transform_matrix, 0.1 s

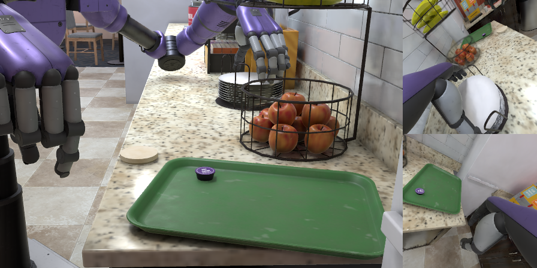R 767 -254 123, 0 0 -100, 100 4 0, 33, tips 26 41 218, 26 123 220, 11 76 130, -17 70 116, -37 68 105. L 560 660 95, 2 -1 -100, -82 57 -2, 168, tips 25 43 201, 37 -206 201, 7 -207 202, -22 -208 195, -49 -203 164. Camera 1374 -618 382, -59 74 -32, 78 63 1
right matrix: -0.040 0.999 -0.001 0.767 0.999 0.040 0.003 -0.254 0.003 -0.001 -1.000 0.123; gripper: 0.033; thumb: 0.026 0.041 0.218; index: 0.026 0.123 0.220; middle: 0.011 0.076 0.130; ring: -0.017 0.070 0.116; little: -0.037 0.068 0.105
left matrix: -0.566 -0.825 0.015 0.560 -0.825 0.565 -0.011 0.660 0.000 -0.019 -1.000 0.095; gripper: 0.168; thumb: 0.025 0.043 0.201; index: 0.037 -0.206 0.201; middle: 0.007 -0.207 0.202; ring: -0.022 -0.208 0.195; little: -0.049 -0.203 0.164

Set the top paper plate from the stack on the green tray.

right matrix: -0.040 0.999 -0.001 0.767 0.999 0.040 0.003 -0.254 0.003 -0.001 -1.000 0.122; middle: 0.011 0.076 0.129; ring: -0.018 0.070 0.115
left matrix: -0.565 -0.825 0.015 0.560 -0.825 0.565 -0.008 0.661 -0.002 -0.016 -1.000 0.085; thumb: 0.026 0.043 0.201; middle: 0.007 -0.206 0.203; ring: -0.022 -0.208 0.196; little: -0.049 -0.204 0.163
